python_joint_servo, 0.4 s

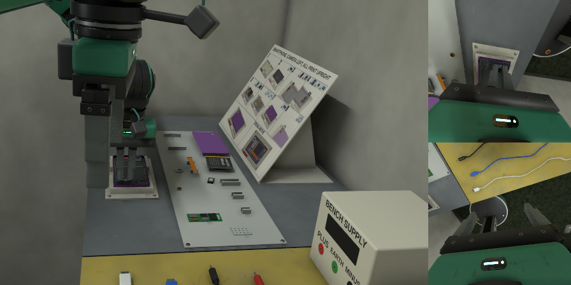R joints 54 56 -64 128 -108 98 -114, 436 -245 262, 0 0 -100, 0 -100 0, 110. L joints 41 41 -81 110 46 -85 -13, 421 182 39, -2 9 -100, -99 -13 0, 9. Torso joints 802. Base. Camera 496 -703 451, 11 93 -35, 99 -8 10
right.servo_j([0.945, 0.984, -1.115, 2.237, -1.885, 1.707, -1.988])
right.gripper.move(0.110)
left.servo_j([0.719, 0.714, -1.414, 1.912, 0.810, -1.490, -0.226])
left.gripper.move(0.009)
torso.move(0.802)
base.move(0.000, 0.000, 0.000)

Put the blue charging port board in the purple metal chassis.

left.servo_j([0.718, 0.709, -1.415, 1.902, 0.809, -1.486, -0.229])
left.gripper.move(0.008)
